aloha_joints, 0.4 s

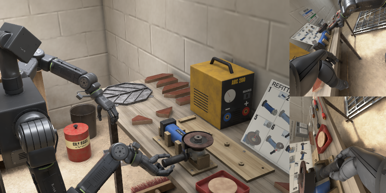R joints -1 1 -12 121 143 68 -12, 531 -222 45, 100 0 0, 0 -67 -74, 30, tips 13 17 105, 20 59 105, 6 61 105, -9 36 47, -18 36 43. L joints 110 68 -124 122 96 -36 -12, 437 192 64, 0 0 -100, -50 87 0, 62, tips 13 -2 104, 17 -76 105, 3 -77 105, -10 -77 102, -23 -76 91. Torso joints 698. Base. Camera -50 -1251 856, 39 82 -41, 89 -45 -5
[1.923, 1.182, -2.171, 2.135, 1.668, -0.631, -0.210, 0.77, 0.013, -0.002, 0.104, 0.017, -0.076, 0.105, 0.003, -0.077, 0.105, -0.010, -0.077, 0.102, -0.023, -0.076, 0.091, -0.015, 0.014, -0.218, 2.118, 2.497, 1.195, -0.212, 0.37, 0.013, 0.017, 0.105, 0.020, 0.059, 0.105, 0.006, 0.061, 0.105, -0.009, 0.036, 0.047, -0.018, 0.036, 0.043, 0.698, 0.000, 0.000, 0.000]

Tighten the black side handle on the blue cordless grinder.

[1.921, 1.181, -2.172, 2.134, 1.666, -0.628, -0.210, 0.77, 0.013, -0.002, 0.104, 0.017, -0.076, 0.105, 0.003, -0.077, 0.105, -0.010, -0.077, 0.102, -0.023, -0.078, 0.090, -0.005, 0.217, -0.453, 1.866, 1.777, 1.135, -0.274, 0.42, 0.012, 0.016, 0.104, 0.020, 0.062, 0.105, 0.006, 0.062, 0.105, -0.009, 0.034, 0.052, -0.018, 0.034, 0.045, 0.699, 0.000, 0.000, 0.000]
